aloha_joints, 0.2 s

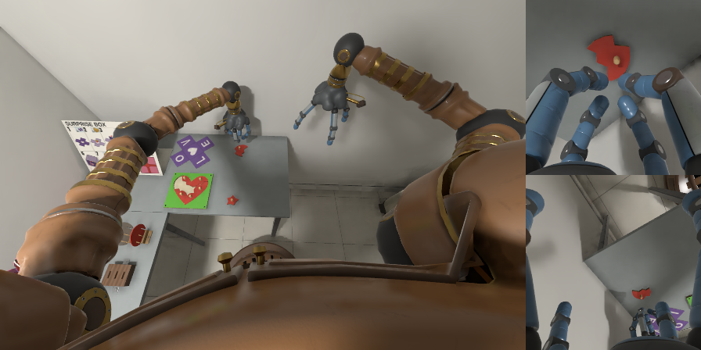R joints 67 79 -85 114 82 -99 -45, 610 -372 1129, 0 0 -100, 0 100 0, 195, tips 0 -110 179, 109 0 179, 0 109 179, -109 0 179. L joints 12 70 -90 62 72 -81 -54, 785 -13 921, 0 0 -100, 28 96 0, 24, tips 0 22 179, 23 0 179, 0 -22 179, -22 0 179. Torso joints 459. Base. Camera 102 -16 1686, 47 -9 -88, -19 -98 0
[0.201, 1.226, -1.574, 1.085, 1.264, -1.409, -0.946, 0.12, 0.000, 0.022, 0.179, 0.023, 0.000, 0.179, 0.000, -0.022, 0.179, -0.022, 0.000, 0.179, 1.175, 1.373, -1.475, 1.984, 1.425, -1.735, -0.783, 1.00, 0.000, -0.110, 0.179, 0.109, 0.000, 0.179, 0.000, 0.109, 0.179, -0.109, 0.000, 0.179, 0.459, 0.000, 0.000, 0.000]

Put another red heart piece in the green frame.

[0.185, 1.191, -1.602, 1.024, 1.255, -1.349, -0.975, 0.13, 0.000, 0.021, 0.179, 0.023, 0.000, 0.179, 0.000, -0.022, 0.179, -0.022, 0.000, 0.179, 1.175, 1.373, -1.475, 1.984, 1.425, -1.735, -0.783, 1.00, 0.000, -0.110, 0.179, 0.109, 0.000, 0.179, 0.000, 0.109, 0.179, -0.109, 0.000, 0.179, 0.459, 0.000, 0.000, 0.000]
